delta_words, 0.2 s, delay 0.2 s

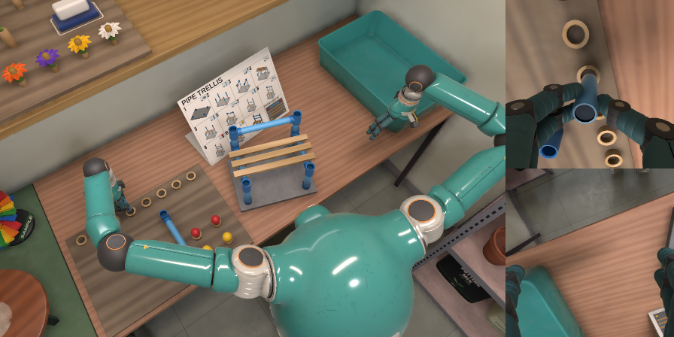R 431 995 691, 0 100 0, -96 0 -27, 126, tips 0 -75 146, 12 74 147, -12 74 147. L -487 1162 513, 0 100 0, -27 0 96, 11, tips 0 14 144, 12 -14 146, -12 -15 146. Base. Camera 2093, -2 88 48, 100 3 0

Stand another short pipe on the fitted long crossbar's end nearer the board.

R right 0 L right 42 up 60 away 5 close 11t500473485i500521490m500523489 B500500500
